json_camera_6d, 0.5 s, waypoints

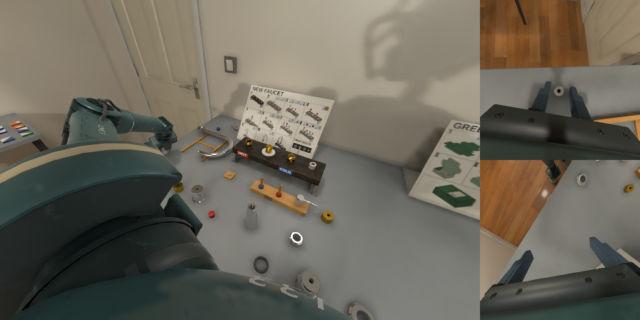R 494 136 53, 0 76 65, -31 -62 72, 110. L -388 -54 847, -36 40 84, 74 -44 52, 35. Base. Head 47 40. Camera 532, 0 -76 -64
{"right": {"position": [0.494, 0.136, 0.053], "rotation": [-0.951, 0.198, -0.238, -0.310, -0.617, 0.723], "gripper": 0.110}, "left": {"position": [-0.388, -0.054, 0.847], "rotation": [-0.574, -0.808, 0.134, 0.735, -0.437, 0.518], "gripper": 0.035}, "base": [0.000, 0.000, 0.000], "head": [0.823, 0.700]}

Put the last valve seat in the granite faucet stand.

{"right": {"position": [0.494, 0.136, 0.053], "rotation": [-0.951, 0.198, -0.238, -0.310, -0.617, 0.723], "gripper": 0.110}, "left": {"position": [-0.387, -0.047, 0.853], "rotation": [-0.575, -0.807, 0.133, 0.735, -0.439, 0.517], "gripper": 0.035}, "base": [0.000, 0.000, 0.000], "head": [0.821, 0.699]}
